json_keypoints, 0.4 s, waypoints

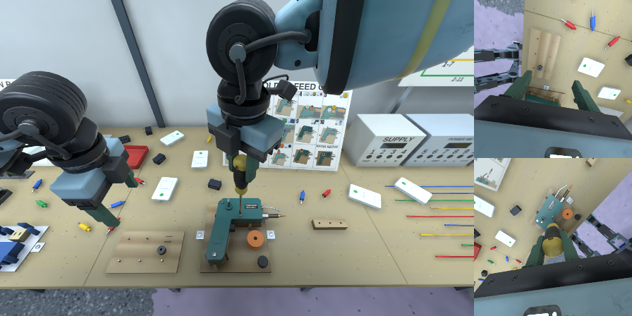R 424 -10 243, 0 0 -100, -65 -76 0, 31. L 397 235 178, 0 0 -100, 100 0 0, 80. Base. Head 0 45. Camera 201 0 498, 71 0 -71, 0 -100 0
{"right": {"points": [424.0, -9.5, 363.0, 440.9, 9.2, 243.0, 407.7, -29.3, 243.0]}, "left": {"points": [397.8, 234.6, 298.1, 447.2, 235.2, 177.9, 347.6, 234.9, 178.2]}, "base": [0.0, 0.0, 0.000], "head": [-0.002, 0.786]}

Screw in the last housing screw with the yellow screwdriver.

{"right": {"points": [425.1, -10.1, 372.4, 424.5, -0.3, 252.4, 426.1, -20.6, 252.4]}, "left": {"points": [398.1, 234.4, 298.4, 447.5, 235.1, 178.2, 347.9, 234.7, 178.6]}, "base": [-0.2, 0.2, 0.000], "head": [-0.001, 0.784]}
